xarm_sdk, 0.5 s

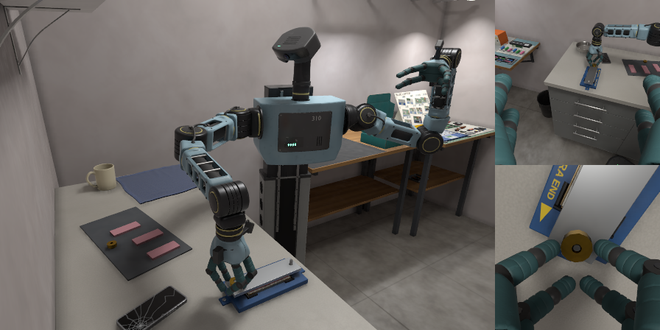R 585 -331 922, 0 0 -100, 67 74 0, 29, tips 19 -23 130, 19 22 131, -19 10 127, -19 -10 127. L 290 300 1330, 55 -78 -30, -81 -58 4, 112, tips 19 66 131, 19 -66 131, -19 -66 131, -19 66 131. Base. Camera 1184 -394 1440, -92 16 -35, 17 98 -1
right.set_servo_cartesian([585.4, -330.9, 921.9, -179.9, 0.2, 138.1])
right.set_gripper_position(219)
right.move_thumb(18.9, -22.6, 130.3)
right.move_index(18.6, 22.3, 130.7)
right.move_middle(-18.6, 9.6, 126.9)
right.move_ring(-18.6, -9.6, 126.9)
left.set_servo_cartesian([290.4, 300.2, 1330.1, 172.6, -72.7, -47.3])
left.set_gripper_position(850)
left.move_thumb(18.6, 66.1, 131.0)
left.move_index(18.6, -66.2, 131.0)
left.move_middle(-18.6, -66.2, 131.0)
left.move_ring(-18.6, 66.2, 131.0)
base.move(0.0, 0.0, 0.0)

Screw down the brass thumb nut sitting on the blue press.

right.set_servo_cartesian([590.3, -315.4, 921.7, -179.8, 0.0, 187.7])
right.set_gripper_position(236)
right.move_thumb(18.9, -23.2, 130.8)
right.move_index(18.6, 23.5, 130.7)
right.move_middle(-18.6, 21.8, 130.6)
right.move_ring(-18.6, -22.4, 131.0)
left.set_servo_cartesian([290.3, 300.2, 1330.1, 172.8, -72.7, -47.5])
base.move(-0.1, 0.0, 0.0)
